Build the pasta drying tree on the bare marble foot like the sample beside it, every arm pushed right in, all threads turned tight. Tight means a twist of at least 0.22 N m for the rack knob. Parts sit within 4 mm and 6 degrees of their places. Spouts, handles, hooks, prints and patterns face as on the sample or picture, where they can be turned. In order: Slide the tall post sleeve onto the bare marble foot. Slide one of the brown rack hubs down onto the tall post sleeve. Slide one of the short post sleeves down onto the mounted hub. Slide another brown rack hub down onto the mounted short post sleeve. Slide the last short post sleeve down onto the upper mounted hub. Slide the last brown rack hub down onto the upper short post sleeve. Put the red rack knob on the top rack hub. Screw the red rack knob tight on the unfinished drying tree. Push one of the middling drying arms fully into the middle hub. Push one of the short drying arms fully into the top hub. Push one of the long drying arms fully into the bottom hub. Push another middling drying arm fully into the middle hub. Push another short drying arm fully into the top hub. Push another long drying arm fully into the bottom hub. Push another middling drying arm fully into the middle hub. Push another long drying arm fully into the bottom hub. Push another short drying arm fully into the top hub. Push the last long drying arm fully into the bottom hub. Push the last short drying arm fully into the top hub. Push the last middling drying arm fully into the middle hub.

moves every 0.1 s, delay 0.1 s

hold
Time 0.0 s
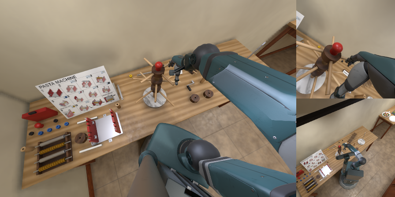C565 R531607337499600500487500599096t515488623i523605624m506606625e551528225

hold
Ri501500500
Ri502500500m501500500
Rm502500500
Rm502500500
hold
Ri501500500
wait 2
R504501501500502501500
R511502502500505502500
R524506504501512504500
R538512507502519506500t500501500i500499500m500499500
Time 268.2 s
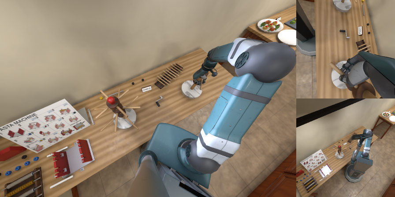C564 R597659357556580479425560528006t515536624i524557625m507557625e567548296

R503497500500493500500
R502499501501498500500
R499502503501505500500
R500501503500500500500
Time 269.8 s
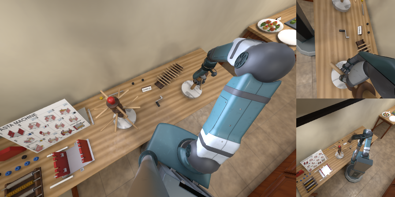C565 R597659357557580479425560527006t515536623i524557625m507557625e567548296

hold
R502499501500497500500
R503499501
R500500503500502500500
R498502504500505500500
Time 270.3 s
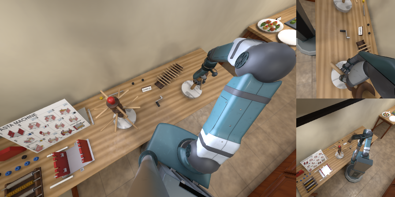C565 R598659357557580480424560526006t515536623i524557625m507557625e567548296

R501500502500499500500
R504497500500493500500
R502499502501499500500
R499502504501506500500
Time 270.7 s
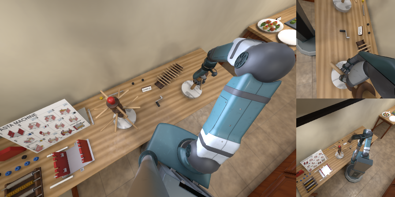C565 R598659357557580480424560525006t515536623i524557625m507557625e568548296

R501500502500500500500
R504497500500493500500
R501499502500498500500
R498502504500506500500t500521491m498488494
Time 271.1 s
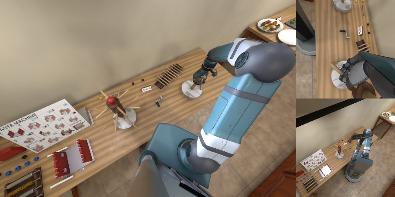C565 R598659357557580481424560525006t515536623i524557625m507557625e568548295

R501500503500501500500
R504497500501493500500
R502498501501498500500
R499502504500505500500
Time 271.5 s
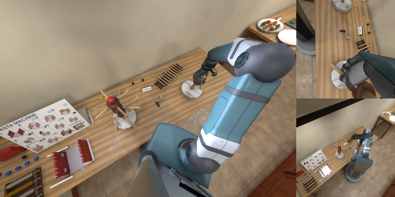C565 R598659357557580481424560525006t515536623i524557625m506557625e568548295

R499502504500503500500
R501499502500498500500
hold
hold
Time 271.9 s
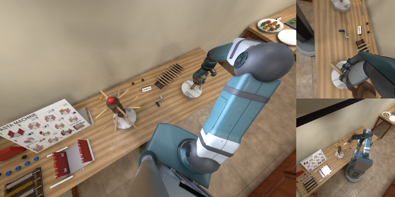C565 R597660357556580479425560527006t515536623i524557625m506557625e568548296

R502499502501499500500
hold
hold
R502499501500498500500
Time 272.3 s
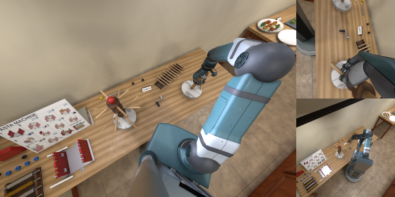C565 R597660357557580480425560527006t515536623i524557625m506557625e567548296

R503499499500496500500t499516494i499492498m500491496
Rt500506498i500497499m500497499
Rt500499500i500501500m500501500
Rt500497500i499503500m500503500
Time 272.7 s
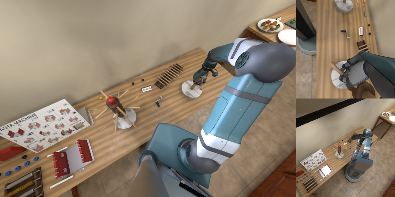C565 R598659356557580481424560524008t515535624i525558625m506558626e567548295

Rt500497500
hold
R499500499t500499500
R496498495
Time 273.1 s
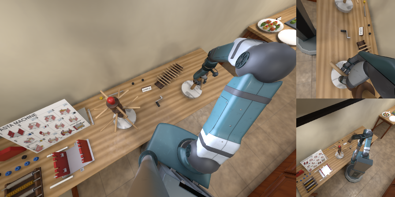C565 R598659356557580481424560524013t515533624i524561626m506561625e567548295

R493495492500499500500i500501500m500501500
R491494492500498500500t500499501
R488497496500496500500
R481503508500490500500i500501500m500501500
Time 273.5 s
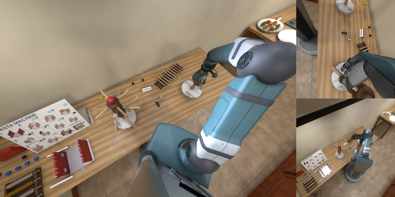C565 R595658354558580483423560523015t515532624i524561626m506561625e566545293

R474509518500484500500
R468516525500481500500
R465523526500480500500
R464528523500480500500
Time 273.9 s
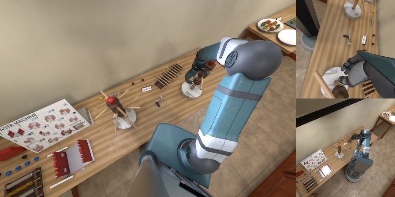C565 R583663363560580497420560503016t515532625i524562626m506562625e561548297

R464530520500481500500
R464531518501482500500
R464532517501482500500
R464531519500482500500
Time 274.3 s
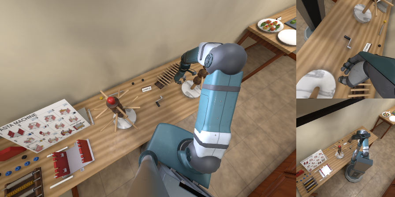C565 R567676372558580515423560481016t515532625i524562626m506562625e554557307

R465529522500482500500
R464527523501482500500
R464525524501482500500
R463524523501482500500
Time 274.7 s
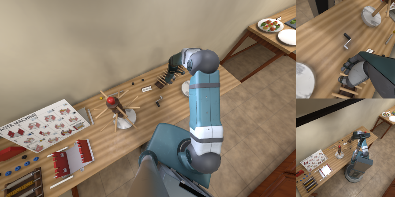C565 R550689383552580530431560460016t515532625i524562626m506562625e546569315

R464525522500483500500
R468525517500486500500
R475524512501489500500
R486518506501493500500
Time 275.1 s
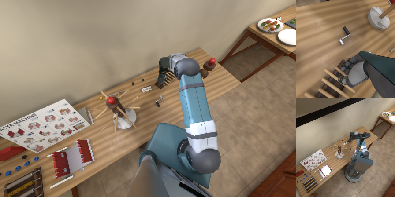C565 R535700392544580541442560445016t515532625i524562626m506562625e538583321

R495512502
R499506500
hold
hold
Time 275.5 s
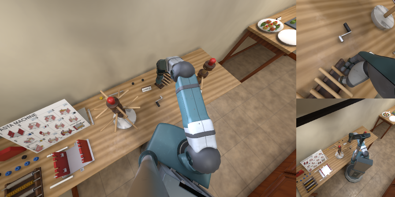C565 R532705393542580543444560443016t515532625i524562626m506562625e535589323

hold
R501503500
R501508500
R500511500
R500513500
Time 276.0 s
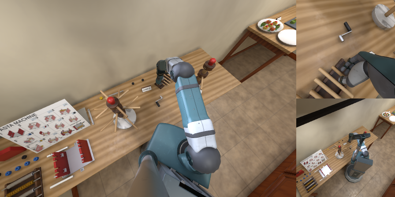C565 R533707393542580543444560443016t515532625i524562626m506562625e535590323

R501514500
R501513501
R502513502
R503512503
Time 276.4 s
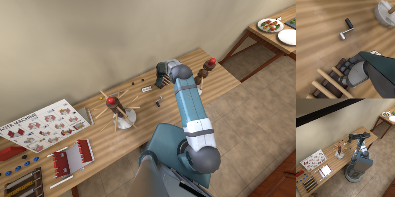C565 R533713394542580543444560443016t515532625i524562626m506562625e535595324

R503508502
R502504501
hold
hold
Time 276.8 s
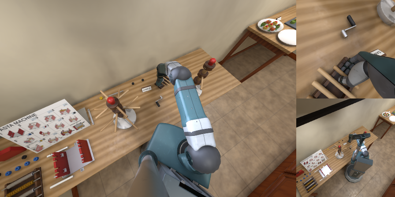C565 R534716395542580543444560443016t515532625i524562626m506562625e536599325

Rt500506500i500494500m501495500
hold
Ri500494500m500495500
Rt500502499i500498499m500499499
Rt501509497i499495498m499496498
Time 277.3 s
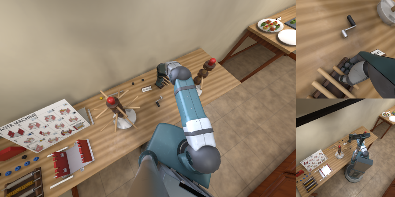C565 R534716395542580543444560443009t515535625i524558626m507559626e536599325

Rt502516494i498493497m499493496
Rt502520493i498491497m499491496
Rt502518493
hold
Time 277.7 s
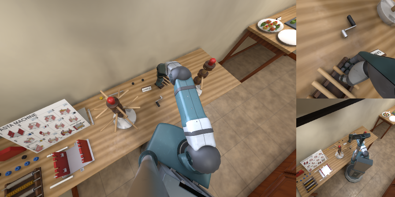C565 R534716395542580543444560443007t515536624i524558626m506558625e536599325

Ri498490496
hold
R500499500
R501493499500501500500
